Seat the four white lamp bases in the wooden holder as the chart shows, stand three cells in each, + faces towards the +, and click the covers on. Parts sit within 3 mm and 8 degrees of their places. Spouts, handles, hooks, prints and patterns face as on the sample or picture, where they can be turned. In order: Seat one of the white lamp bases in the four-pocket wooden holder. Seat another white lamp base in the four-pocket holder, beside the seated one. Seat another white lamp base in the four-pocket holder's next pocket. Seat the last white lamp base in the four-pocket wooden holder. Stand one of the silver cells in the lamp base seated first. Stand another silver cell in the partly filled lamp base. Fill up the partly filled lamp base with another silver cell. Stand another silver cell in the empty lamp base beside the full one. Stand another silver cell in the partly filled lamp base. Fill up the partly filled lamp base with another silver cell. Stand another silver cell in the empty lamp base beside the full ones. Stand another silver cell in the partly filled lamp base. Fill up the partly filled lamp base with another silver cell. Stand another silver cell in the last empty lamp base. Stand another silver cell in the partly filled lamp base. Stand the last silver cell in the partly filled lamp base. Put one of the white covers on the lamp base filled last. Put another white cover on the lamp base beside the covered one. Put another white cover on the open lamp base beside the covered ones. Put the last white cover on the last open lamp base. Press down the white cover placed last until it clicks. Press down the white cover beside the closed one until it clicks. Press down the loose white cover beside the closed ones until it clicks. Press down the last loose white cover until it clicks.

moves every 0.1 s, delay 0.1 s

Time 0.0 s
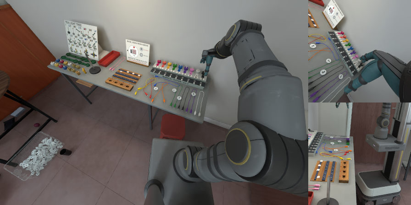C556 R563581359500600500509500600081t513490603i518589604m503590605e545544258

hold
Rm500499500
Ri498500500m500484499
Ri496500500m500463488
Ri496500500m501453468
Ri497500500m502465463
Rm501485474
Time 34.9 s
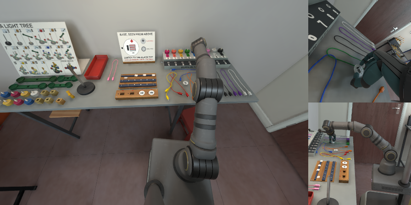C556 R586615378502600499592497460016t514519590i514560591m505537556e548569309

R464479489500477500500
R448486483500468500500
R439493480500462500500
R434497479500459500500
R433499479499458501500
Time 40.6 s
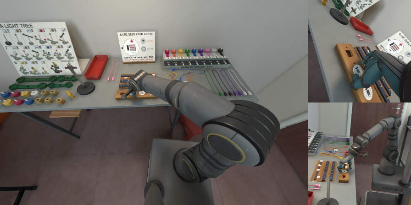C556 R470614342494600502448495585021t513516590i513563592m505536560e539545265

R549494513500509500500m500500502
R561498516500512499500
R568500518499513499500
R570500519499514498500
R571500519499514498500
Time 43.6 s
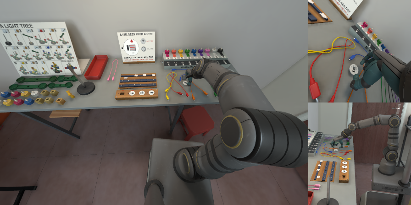C556 R552612365500600502500498600022t513516590i514563592m505536562e546544263

R498510504
R498512505
R499512504
R500511502
hold
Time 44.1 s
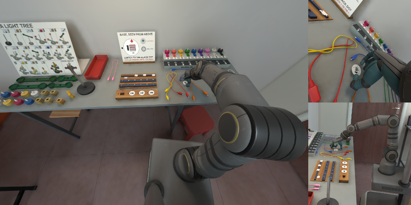C556 R551616366500600502500498600022t513516590i514563592m505536562e545545265

hold
hold
Rt501502501i500497500
R500500501t501508501i501491500
Rt501506501i500497500
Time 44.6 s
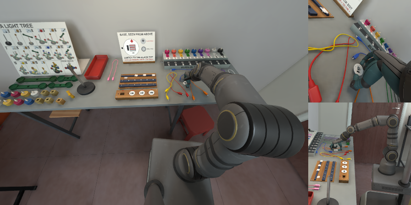C556 R551618366500600502500498600021t513516590i514563592m505536562e545545266

Rt500502499i500498499m500500499
Rt500502498i500498498m500500497
Rt500503498i501496498
Rm500500497
Rm500500497
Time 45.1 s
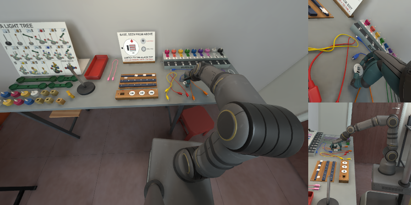C556 R551618366500600502500498600016t514519590i514559591m505537560e545545266

hold
Rm500500498
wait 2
R501498500
R501494500500501500500
R500485499500503500500
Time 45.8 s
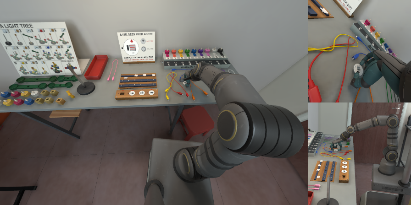C556 R551617366500600502500498600016t514520590i514559591m505537556e545545266

R499477496500508500500
R496477490499519500500
R495481483499531500500
R494488479500540500500
R494493478501544499500
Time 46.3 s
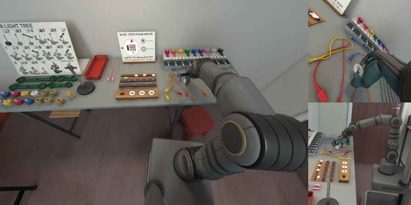C556 R550610362500600501521499598016t514520590i514559591m505537556e545544261

R494496478501546499500
R494497478501546499500
R494498477501547499500
R493499477501547499500
R493499477501547499500
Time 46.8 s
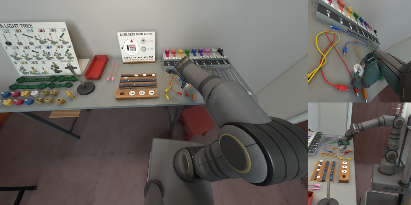C556 R547609353501600501574498568016t514520590i514559591m505537556e543544258

R493500477501546500500
R493500476500546500500
R493500476500546500500
R493500476499545500500
R493499478499543500500
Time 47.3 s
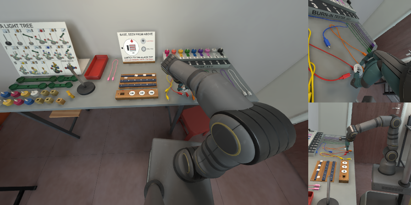C556 R544609344502600501599498511016t514520590i514559591m505537556e542544264

R495499482499535500500
R496500487499526500500
R498500492500516500500
hold
hold
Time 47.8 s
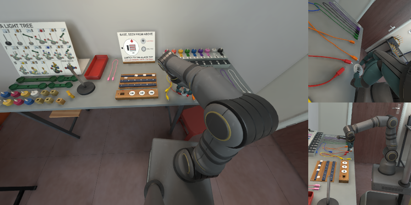C556 R542609338502600500596498471016t514520590i514559591m505537556e541545271

R501500500499501500500
R501500500
hold
hold
B500506500
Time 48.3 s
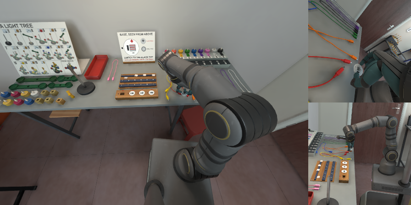C556 R542609337502600499595498469016t514520590i514559591m505537556e541546271

B500516501
B500528503
B499538504
B499548505
B499555505
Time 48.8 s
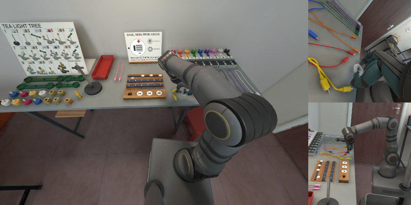C556 R537610337502600499595498469016t514520590i514559591m505537556e538546270

B499561506
B499565506
B499568506
B500568506
B499565506
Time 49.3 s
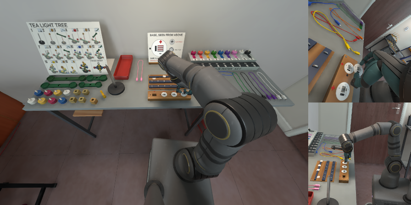C556 R535604337502600499595498468016t514520590i514559591m505537556e536541270

B499560506
B499554505
B500546504
B500537504
B500526503
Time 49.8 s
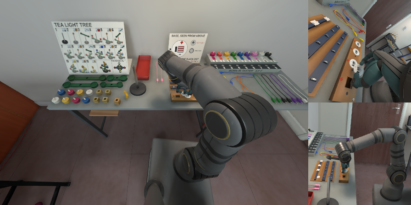C556 R540611337502600499595498469016t514520590i514559591m505537556e540547271

B500514501
hold
hold
hold
hold
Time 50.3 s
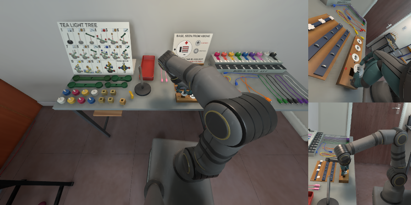C556 R540611338502600499595498468016t514520590i514559591m505537556e538547271

Rt501503499m500501499
R501501501
R501503501499501499500
R500505501
R500506501499501499500
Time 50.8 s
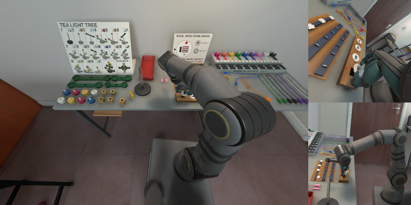C556 R540611338502600499595497468016t515520590i514559591m505538556e538547272

R500507501
R500507501
R500507501
R500507501
R500507500
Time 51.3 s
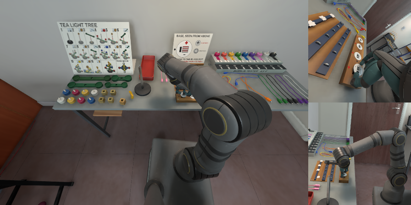C556 R540614338503600498594496467016t515520590i514559591m505538556e537548274

R501507500
R501506500
R501507501
R501499501
hold
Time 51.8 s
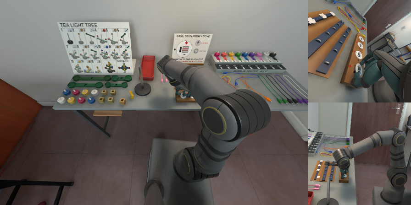C556 R540616338503600498594496467016t514520589i514560591m505538556e537548274

Ri500495499
hold
Rt500504500i501494499m500500498
hold
R501500501498500500500
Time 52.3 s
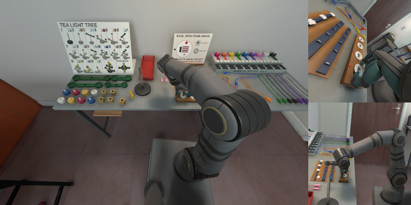C556 R540615338503600498594496467016t515520590i514559592m505538554e537548274

R500501501495499500500
R500501501492499500500
R500502501490498500500
R501503501491498500500
R501505501493499500500
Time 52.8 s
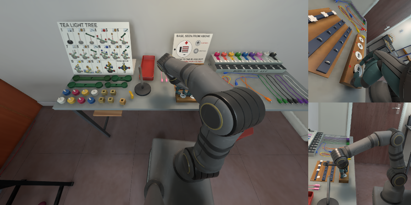C556 R540615338503599490595494469016t515520590i514559592m505538554e537549277

R501506501
R501507500
R501507500
hold
Rm500500499
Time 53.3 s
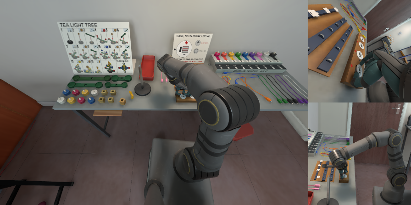C556 R540617338503599486595493470016t514520590i514559592m505538554e537549279

hold
Ri500494497
hold
Ri501494498
hold
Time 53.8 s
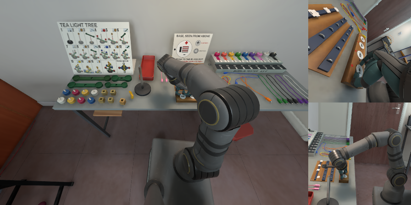C556 R540617338503599486595493470016t514520590i514559591m505537553e537550279

R500501500
Rt500503500i500497499
Rt500501500i500499500
Rt500499500i500501500
Rt500498500i500502500
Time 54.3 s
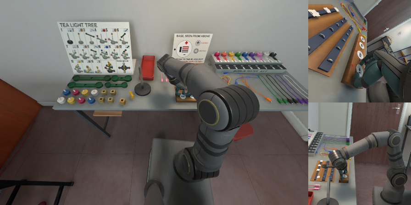C556 R540617338503599486595493470016t514520590i514560592m505537553e537550279

Rt500497501i500502500
Rt500497501
hold
Rt499497501
R500499500500499500500t499497501
R500496500501498500500t499496501
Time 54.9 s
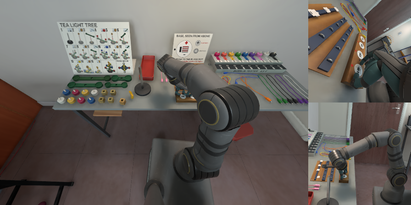C556 R540617338503599486595493470019t514518590i514562592m505537553e537550279

R500493499504496500500
R501491499508493501500t500499500m500500501
R501490499510491501500t500501500m500499505
R501492499509491501500m500500505
R501494499507493501500m500500505
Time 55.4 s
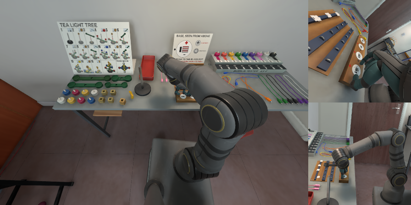C556 R540615338503600492597495475022t513516590i514562592m505537554e537548274

Rm500500505
hold
R500499500501499500500m500500503
hold
hold
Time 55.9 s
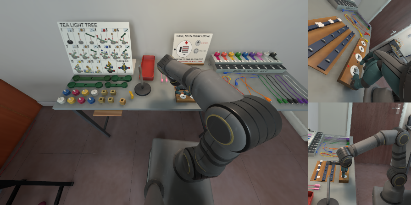C556 R540613338503600499598497481021t513516590i514562592m505537562e538547269

hold
R507500503t501505500i500494500
R515501505500499500500t501511500i501489500
R529501510500498500500t500502500i500498499
R542502515500496500500t500503499i500497498m500500498
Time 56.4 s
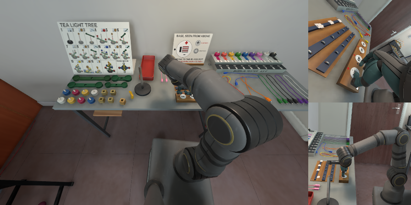C556 R542613339503600499598497482011t514523591i515555592m505537562e538547269

R554502519500495500500t500499500i500497500m500499500
R562503521500494500500t501502500m500500501
R566503522500494500500t500503500m500500501
R568503522500494499500t500504500
R565502521500494499500t500502500
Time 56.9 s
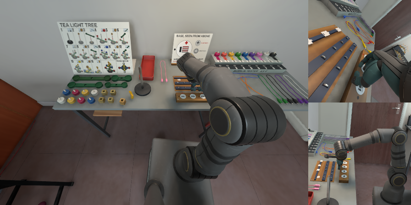C556 R564614346503600499599497489007t514524590i515552592m505536562e540547271

R560502520501495499500t500501499i500497498
R548502516501495499500t501500500i500499500
R535501512i500499500
R520501507t500502499i500497499m500500499
R510500503t499500500i500499500m500500501
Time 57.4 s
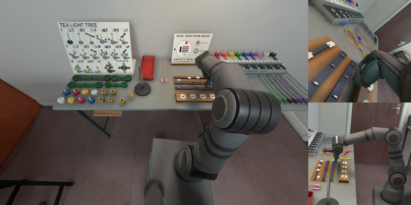C556 R584615353504600499600496495005t515526590i515551592m505536562e544549276

Rt500501500i500501500m500500501
hold
hold
hold
R500503503
R501505506
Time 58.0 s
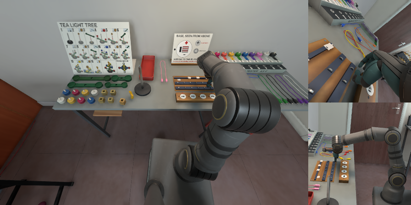C556 R585615353504600500600496495004t515527590i515551591m505536563e544549277

R501508507
R501509506
R501509504
R501508503
hold
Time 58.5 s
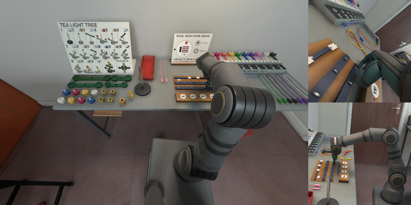C556 R586618355504600500600496495004t515527590i515551591m505536563e544550279

hold
hold
Rt500502500i500498500
Rt500504500i501495500
R500500500t500504500
Rt500504500i501495500
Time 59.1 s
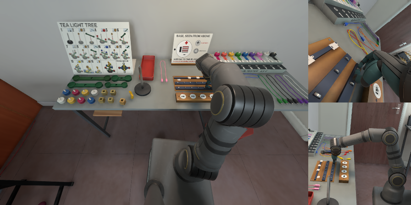C556 R586619355504600500600496495000t515530590i516548592m505536563e545550280

Ri500495500
Rt500503500i500496500
Rt500499499i500499499m500500499
Rt500502498i500498498m500500498
Rt501503497i501497497m500500497
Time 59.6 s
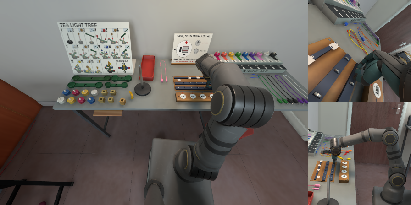C556 R586619355504600500600496495000t515531590i516545592m505536562e545550280

Rm500500497
Rt501504499i501496499m500500497
Rt500503499i500496499m500500497
hold
Rt500504499m500500497
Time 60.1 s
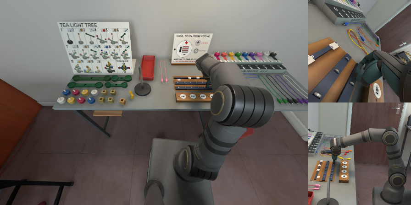C556 R586619355504600500600496495000t515532590i516544592m505537558e545550280

hold
hold
R500497500i501496497m500500498
R500493500500499500500
R500486498500495500500
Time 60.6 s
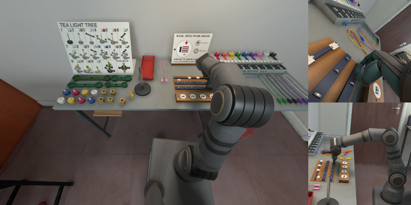C556 R586619355504600500600496495000t515533590i516544592m505537554e545550280

R501481496500489500500m500501499
R501483491500479500500
R502488488501469499500
R501494485501462499500
R502497483501459499500
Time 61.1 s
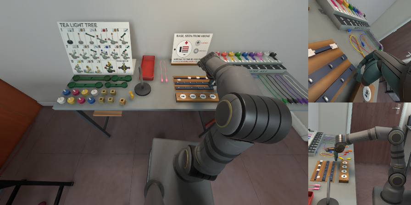C556 R586613353504600501598496519000t515533590i516544592m505538553e544548272

R501499483501458499500
R501499483502458499500
R501500483502458499500
R502500484502457498500
R502500484502457498500
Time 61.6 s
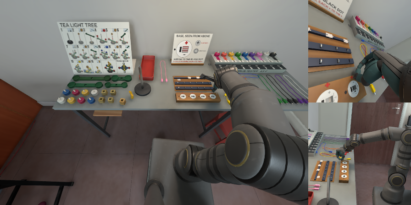C556 R586613346503600505572494569000t515533590i516544591m505538553e541546254

R503500484502457498500
R502500484501458498500
R502500486501460499500
R501501488501467499500
R502501492501476499500
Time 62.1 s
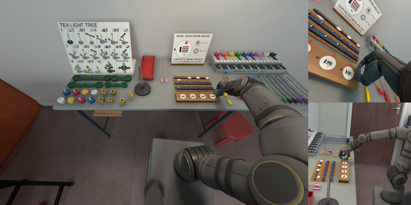C556 R586613340502600509524491597000t515533590i516544591m505538553e548548242

R501501495500486499500
R501500498500493500500
hold
hold
hold
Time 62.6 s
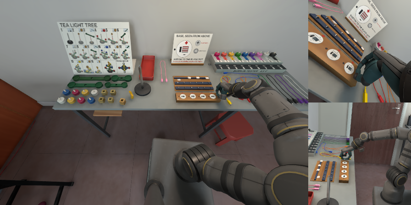C556 R587613338501600510507490599000t515533590i516544591m505538553e555550239

hold
R499501500
R497502500
R495503500500499500500
R494503500
R494504501
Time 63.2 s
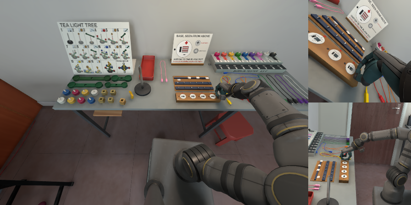C556 R586614338501600509507490599000t515533590i516544591m505538553e555551239

R494505501500499500500
R494506501
R495505501
R496504501500499500500
R498504501
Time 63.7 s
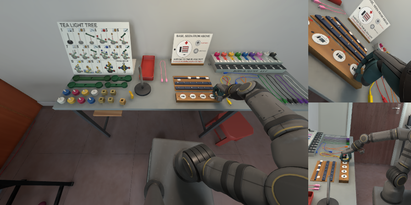C556 R583615338501600510506490599000t515533590i516544591m505538553e555551238

R499504502
R500503502
hold
hold
hold
hold
